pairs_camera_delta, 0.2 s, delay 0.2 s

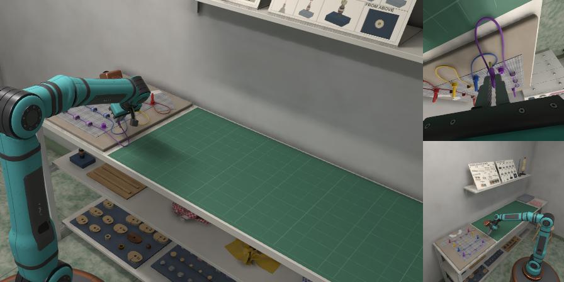R -362 -88 1921, -43 40 81, -76 32 -56, 9. Base. Camera 1054, 4 -85 -53

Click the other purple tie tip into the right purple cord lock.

position x=-63 y=-25 z=+41 rotation rx=+18.7 ry=-3.6 rz=+15.1 grip=-9 | base forward=+0 left=+0 turn_left=+0.0
